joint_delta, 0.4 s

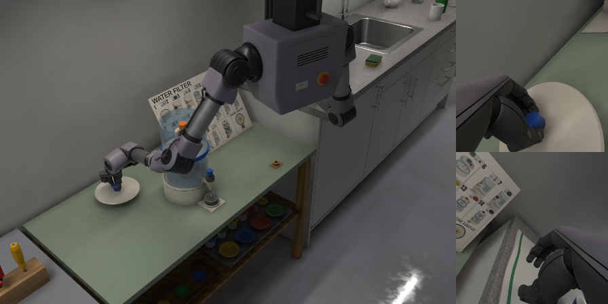R joints -4 14 133 -2 -81 0, 444 -350 316, 19 -25 -95, 98 6 18, 38, tips 15 20 124, 23 73 125, 5 73 125, -11 40 66, -27 38 59. L joints 0 34 71 45 -39 -15, 447 535 50, 0 0 -100, -100 -2 0, 22, tips 15 -28 124, 22 -66 126, 5 -65 125, -12 -41 58, -27 -39 53. Torso joints 561. Base. Camera -1076 927 1245, 70 -43 -57, -54 -84 -3

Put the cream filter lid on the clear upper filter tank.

R500499500499500499499t500499500i500501500m500500500r500500499l500500500 L494511519505489508484t503474490i499515495m500511495r500498498l500499498 B500500500
